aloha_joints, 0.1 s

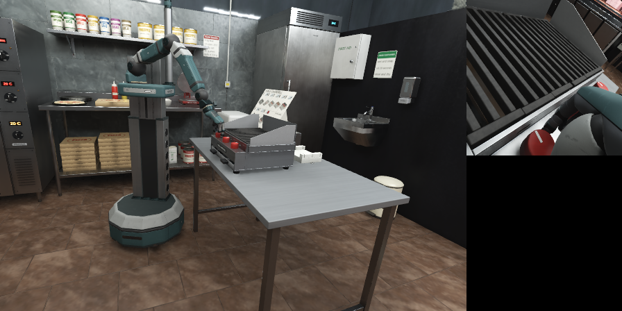R joints -62 60 86 -1 19, 346 585 908, -18 8 -98, 68 73 -7, 18, tips 15 23 124, 15 68 125, 7 44 63. Torso joints 774. Base. Camera 1736 744 1205, -96 -5 -29, -7 100 6
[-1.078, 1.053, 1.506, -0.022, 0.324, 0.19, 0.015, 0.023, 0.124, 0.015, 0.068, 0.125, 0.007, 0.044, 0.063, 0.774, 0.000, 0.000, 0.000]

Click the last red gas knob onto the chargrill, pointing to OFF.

[-1.080, 1.052, 1.499, -0.006, 0.294, 0.03, 0.017, 0.042, 0.120, 0.018, 0.050, 0.120, 0.007, 0.045, 0.063, 0.774, 0.000, 0.000, 0.000]
